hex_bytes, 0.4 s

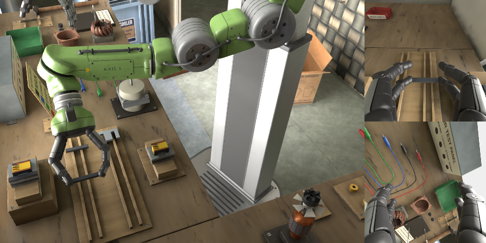R -417 521 1051, -20 98 -7, -98 -20 2, 126, tips 18 -74 147, 18 74 147, -18 74 147, -18 -74 147. L -206 610 489, 26 64 -72, -94 0 -34, 52, tips 18 34 146, 18 -34 146, -18 -35 147, -18 35 147. Base. Camera 695, 0 68 73, 100 0 0

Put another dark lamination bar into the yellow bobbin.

80080080080080080000080080080080080080080080080080080080078249865180080080095F8008008008008008008008008008007F0808800800800
